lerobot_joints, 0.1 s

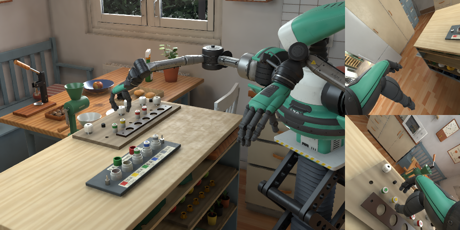R joints 103 86 -97 86 -126 73 -124, 479 -635 117, -8 -12 -99, 60 -80 4, 40, tips 15 19 125, 23 74 126, 6 74 125, -10 40 66, -22 39 60. L joints 107 58 -67 122 79 -98 60, 443 170 298, 0 0 -100, -100 0 0, 96, tips 15 12 123, 21 -106 124, 4 -106 125, -13 -107 122, -28 -104 102. Torso joints 264. Base. Camera 1123 884 747, -47 -80 -38, -86 52 -2
{"right_j1.pos": 103.1, "right_j2.pos": 85.5, "right_j3.pos": -97.2, "right_j4.pos": 85.9, "right_j5.pos": -126.5, "right_j6.pos": 73.0, "right_j7.pos": -123.6, "right_grip.pos": 42, "right_thumb_x.pos": 15.1, "right_thumb_y.pos": 19.4, "right_thumb_z.pos": 124.6, "right_index_x.pos": 23.4, "right_index_y.pos": 74.0, "right_index_z.pos": 125.7, "right_middle_x.pos": 6.2, "right_middle_y.pos": 74.4, "right_middle_z.pos": 125.4, "right_ring_x.pos": -9.9, "right_ring_y.pos": 40.4, "right_ring_z.pos": 65.9, "right_little_x.pos": -21.5, "right_little_y.pos": 38.9, "right_little_z.pos": 59.7, "left_j1.pos": 107.3, "left_j2.pos": 58.0, "left_j3.pos": -67.0, "left_j4.pos": 121.6, "left_j5.pos": 79.1, "left_j6.pos": -97.6, "left_j7.pos": 60.3, "left_grip.pos": 100, "left_thumb_x.pos": 15.1, "left_thumb_y.pos": 12.0, "left_thumb_z.pos": 123.1, "left_index_x.pos": 21.1, "left_index_y.pos": -105.7, "left_index_z.pos": 124.2, "left_middle_x.pos": 4.0, "left_middle_y.pos": -106.2, "left_middle_z.pos": 125.3, "left_ring_x.pos": -12.5, "left_ring_y.pos": -106.9, "left_ring_z.pos": 121.5, "left_little_x.pos": -28.1, "left_little_y.pos": -104.4, "left_little_z.pos": 102.2, "t1.pos": 264.4, "forward.pos": 0.0, "left.pos": 0.0, "turn_left.pos": 0.0}

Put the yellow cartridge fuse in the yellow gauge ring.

{"right_j1.pos": 100.7, "right_j2.pos": 87.2, "right_j3.pos": -97.7, "right_j4.pos": 82.4, "right_j5.pos": -122.6, "right_j6.pos": 66.5, "right_j7.pos": -122.2, "right_grip.pos": 41, "right_thumb_x.pos": 15.0, "right_thumb_y.pos": 19.3, "right_thumb_z.pos": 124.3, "right_index_x.pos": 23.4, "right_index_y.pos": 74.4, "right_index_z.pos": 125.7, "right_middle_x.pos": 6.2, "right_middle_y.pos": 74.5, "right_middle_z.pos": 125.1, "right_ring_x.pos": -9.9, "right_ring_y.pos": 40.5, "right_ring_z.pos": 65.9, "right_little_x.pos": -21.3, "right_little_y.pos": 38.8, "right_little_z.pos": 59.7, "left_j1.pos": 107.3, "left_j2.pos": 58.0, "left_j3.pos": -67.0, "left_j4.pos": 121.6, "left_j5.pos": 79.1, "left_j6.pos": -97.6, "left_j7.pos": 60.2, "left_grip.pos": 100, "left_thumb_x.pos": 15.1, "left_thumb_y.pos": 12.0, "left_thumb_z.pos": 123.1, "left_index_x.pos": 21.1, "left_index_y.pos": -105.7, "left_index_z.pos": 124.2, "left_middle_x.pos": 4.0, "left_middle_y.pos": -106.2, "left_middle_z.pos": 125.3, "left_ring_x.pos": -12.5, "left_ring_y.pos": -106.9, "left_ring_z.pos": 121.5, "left_little_x.pos": -28.1, "left_little_y.pos": -104.4, "left_little_z.pos": 102.2, "t1.pos": 264.4, "forward.pos": 0.0, "left.pos": -0.1, "turn_left.pos": 0.0}
